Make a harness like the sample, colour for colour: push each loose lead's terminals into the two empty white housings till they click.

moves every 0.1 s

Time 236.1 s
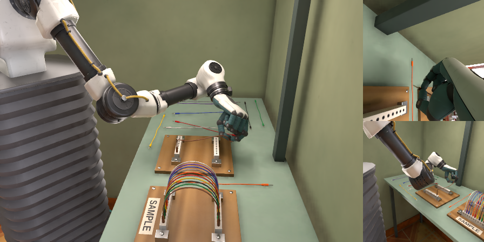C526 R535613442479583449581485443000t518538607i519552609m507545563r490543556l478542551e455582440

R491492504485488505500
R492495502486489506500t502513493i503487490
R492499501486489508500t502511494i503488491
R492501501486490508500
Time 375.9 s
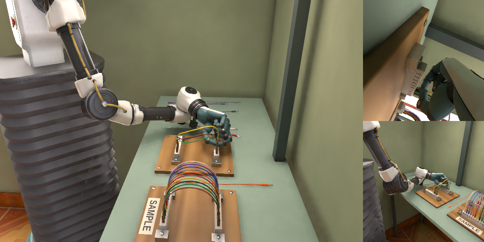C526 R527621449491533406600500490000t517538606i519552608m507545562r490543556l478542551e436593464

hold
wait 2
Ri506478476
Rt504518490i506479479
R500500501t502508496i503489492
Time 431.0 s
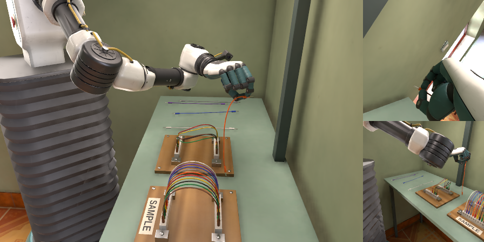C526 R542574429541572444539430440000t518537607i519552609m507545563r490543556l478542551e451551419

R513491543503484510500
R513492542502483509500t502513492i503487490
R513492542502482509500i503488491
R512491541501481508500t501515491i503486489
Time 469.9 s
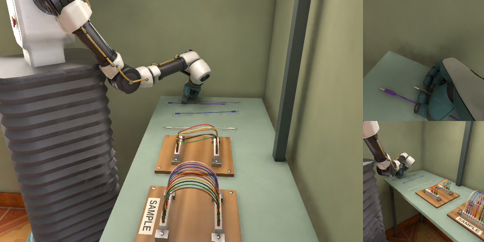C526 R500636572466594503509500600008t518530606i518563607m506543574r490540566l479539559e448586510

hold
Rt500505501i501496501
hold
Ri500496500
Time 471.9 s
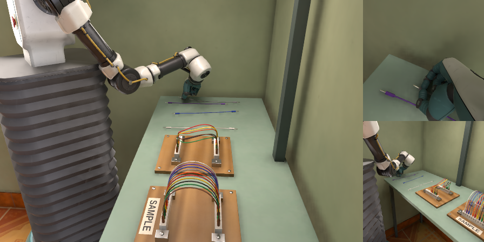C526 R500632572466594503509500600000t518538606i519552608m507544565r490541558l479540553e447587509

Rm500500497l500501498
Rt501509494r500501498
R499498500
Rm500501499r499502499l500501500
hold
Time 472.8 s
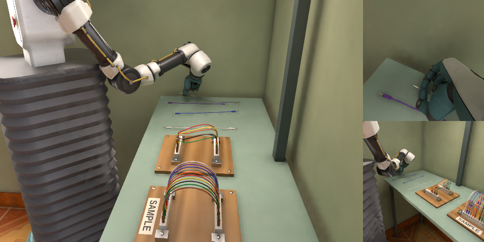C526 R502626572470595504509499600000t518537605i520552608m507545562r490543556l478542551e447586509

R516454499503501489500
R520449498503501486500
R522448497504502485500
R524450498504503485500
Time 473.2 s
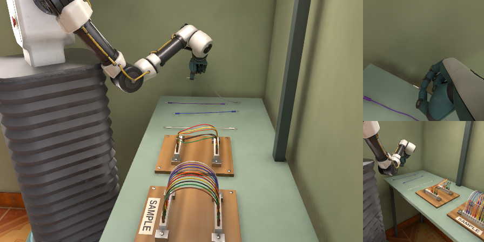C526 R512606571489599509510492599000t518537605i520552608m507545562r490543556l478542551e450585509

R527451498504505485500
R528452497503506486500
R529453496503506486500
R528456493503507486500
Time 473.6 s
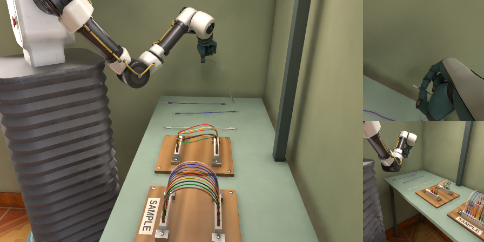C526 R525587570510599514516485598000t518537605i520552608m507545562r490543556l478542551e456581510

R525462487502508487500
R521472478499510488500
R519481469497512489500
R516491461495514489500
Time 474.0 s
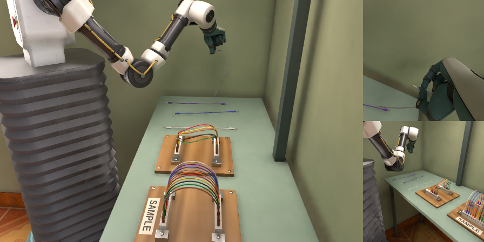C526 R535577559528596509528483594000t518537605i520552608m507545562r490543556l478542551e459580507

R514496456494515489500
R511499454492515490500t501510495i502489492
R511500453492515490500t501513493i502487490
R511500453491515490500t502516491i503485488
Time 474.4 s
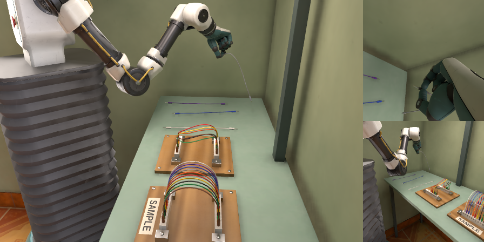C526 R541577539541591493545487588000t518537605i519552608m507545562r490543556l478542551e457584497

R512500453491515489500t502518489i504483486
R512500453490514489500t503520487i505481484
R511500454489513489500t503522485i505480482
R511500454488513490500t503521486i505480483
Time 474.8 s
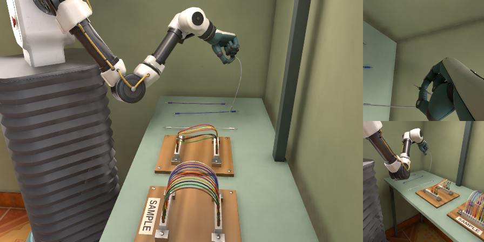C526 R546577519551581471560490579000t518538605i519552608m507545562r490543556l478542551e455587486

R511500453487513490500
R512500453487512490500t503522485i505480482
R511500454486510490500
R510501455485509491500t502519488i504482485
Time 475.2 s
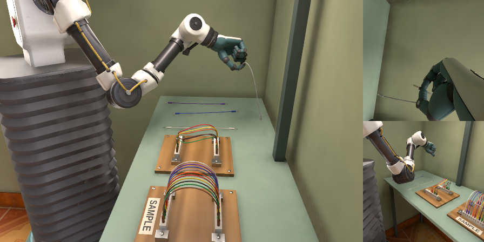C526 R551577502554569452570495571000t518538606i519553608m507545562r490543556l478542551e453587474

R509504458485509491500t502517489i504483486
R505511464487507493500t501514491i503485488r500501499l500500499
R500520472490505494500t501512493i503487490
R492529480493504496500t501513492
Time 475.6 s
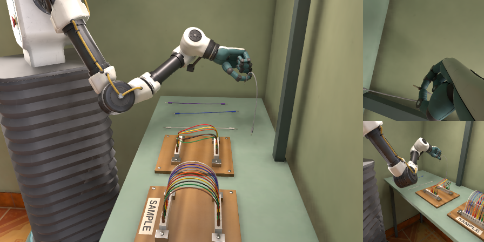C526 R554583485555552434577499564000t518538606i519552608m507545562r490543555l478542550e449587464

R483537486496503498500t501509495i502490492
R473538488497503499500
R465536486498504500500r500500501l501500501
R458530483498506499500
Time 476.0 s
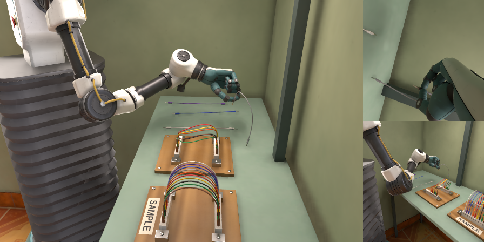C526 R544597480553549430579501561000t518538606i520553608m507545562r490543555l478542550e436591457

R454524481497507499500t501510495i502489492
R451518481497507499500
R450514481498507498500t502513493i503487490
R448511483498506497500t502515491i504485488
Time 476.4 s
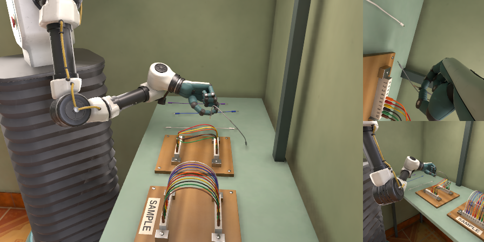C526 R525605471547546424585501553000t518538606i519553608m507545562r490543556l478542551e419591449

R447508486498505497500t502517489i504483486
R448503489498504497500t502520487i505481484
R451500491498504496500t502522485i505479482
R461501492496503496500
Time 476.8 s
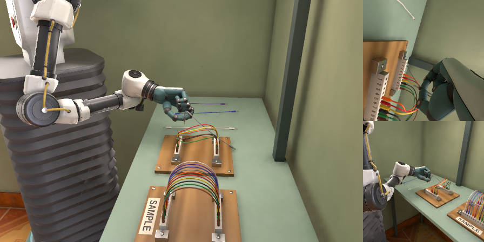C526 R501607465544541420588497547000t518538606i519553608m507545562r490543556l478542551e399588444

R474506492494501497500
R489513491492500498500t503520486i505480482
R501519491492498499500t502516490i504483486m500501499r500500499l500500499
R506520492494498499500t502512493i503486489m500501498r500501498l500501499
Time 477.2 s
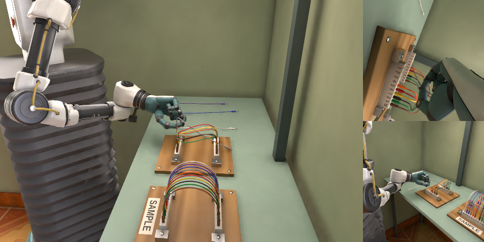C526 R497613461546531417587499549000t518538606i519553608m507545562r490543556l478542550e392585442

R506518494496499500500t501508495i502489492m500501499
R504513497
R502509499m500499501r500499501
hold
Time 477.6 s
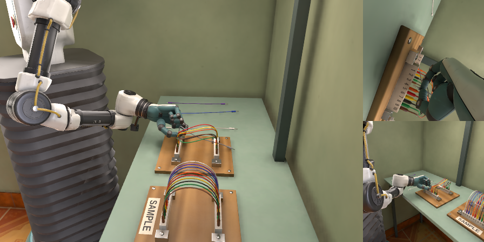C526 R499618459547529417587500549000t518537606i520552608m507545561r490543555l478543550e394585441

R500501501
hold
hold
hold
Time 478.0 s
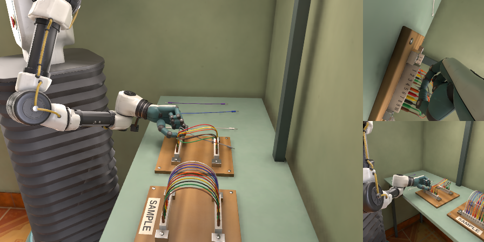C526 R499619459547529417587500549000t518537606i520552608m507545562r490543556l478543550e394585441

hold
hold
R501499502
hold
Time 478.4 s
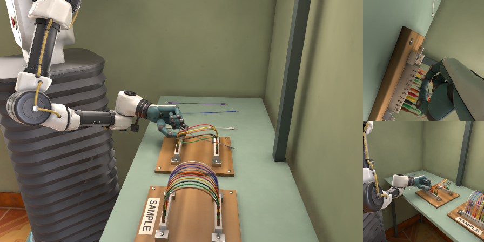C526 R499619460547529417587500549000t518537606i520552608m507545562r490543556l478543550e394585442

hold
hold
hold
hold
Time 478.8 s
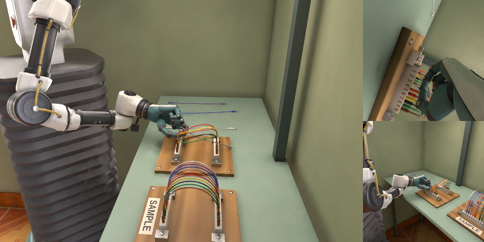C526 R499619460547529417587500549000t518537606i520552608m507545562r490543556l478543550e394585442

hold
hold
R501500501
R501502501500499500500
R501503502
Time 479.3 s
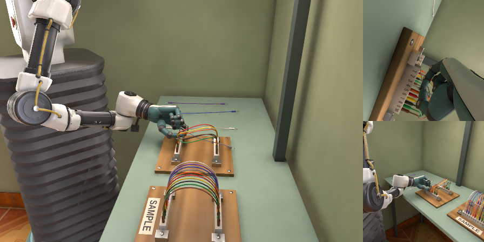C526 R499619460547529417587500549000t518537606i520552608m507545562r490543556l478543550e394585442

R500502502
Rt502510495i502489491m500500501l500499501
R500501501t502513493i502487489
Rt503515491i503485487
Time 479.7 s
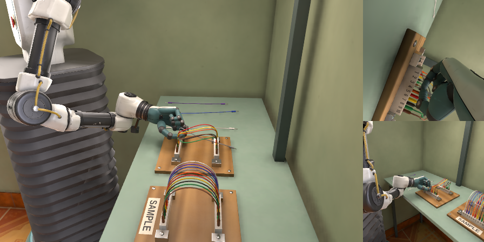C526 R499620460547529417587500550000t518537605i519552608m507545562r490543556l478542551e394585442

Rt502513493i503487489
Rt503515492i504485488l501500500
Rt503517490i504483486
R500500502t503520488i504481484
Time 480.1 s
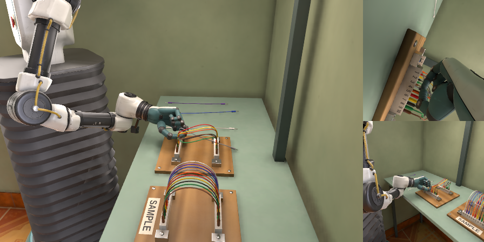C526 R499620460547529417587500550000t518538605i519552608m507545563r490543556l478542551e394585442

R500502503502500501500t504522486i506480482
R501504504503500501500
R501504503503500501500i506479481
R501504503503500501500
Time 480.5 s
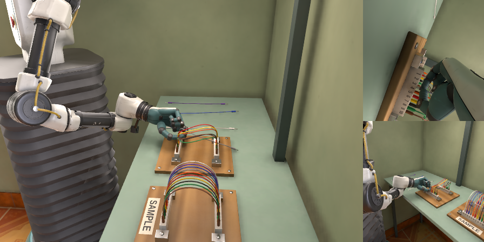C526 R499621460547532418587500550000t517538605i519553608m507545563r490543556l478542551e394585442

hold
hold
hold
hold
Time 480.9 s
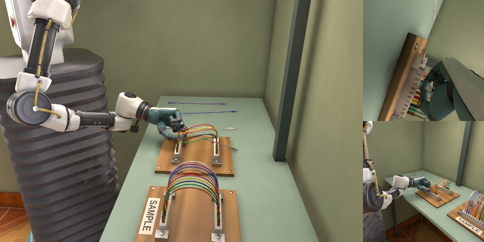C526 R499622460547534418587500550000t516538605i519553608m507545563r490543556l478542551e394585442

R501500502t505519488i505480483
R501499502t502509495i502490493
R502498502t500499500i500501500
R501497502t500497500i500503500
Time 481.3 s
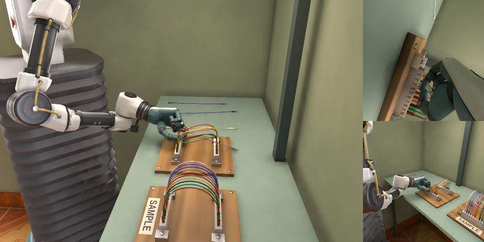C526 R499622460547534419587500550000t517537606i520552608m507545563r490543556l478542551e394585442

R501492502501500501500t500496500i499505500
R500487501t500494502i499508500m500499504r500499502l500499501
R500487500t500495501m500498507r500498506l501498505
R499489500t500499500i499503499m500498507r500499504l500499504
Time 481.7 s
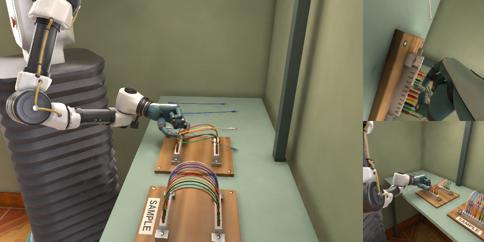C526 R499618460547535419587500550005t517531607i518560608m507544567r490542558l478541552e395584440

R499493501t501502500m500500506r500497504l500499503
Rm500501505r500498504l501498503
Rm500500502l501498503
Rm499500502
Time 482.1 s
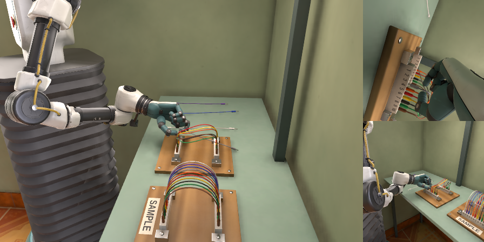C526 R499617460547535419587500550004t518533607i518561608m507543573r490539564l479538557e395584440

Rr500501502l500500502
Rt500504499i501495500r500501502l500501502
hold
Rt500504500
